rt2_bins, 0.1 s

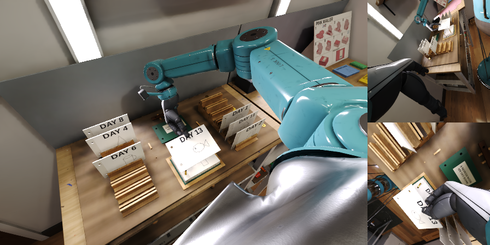R 369 -294 948, -95 3 -32, 32 -5 -95, 0, tips 17 42 123, 22 56 125, 5 54 124. L 361 330 1055, 0 0 -100, -49 87 0, 96, tips 15 12 123, 21 -106 124, 4 -106 125. Base. Head -42 48. Camera 117 -54 1389, 50 -45 -74, -67 -74 0

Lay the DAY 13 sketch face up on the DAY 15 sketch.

0 128 125 122 130 141 128 255 128 128 128 128 128 128 128 128 128 128 128 128 128 128 128 0 128 128 128 128 128 128 128 128 128 128 128 128 128 128
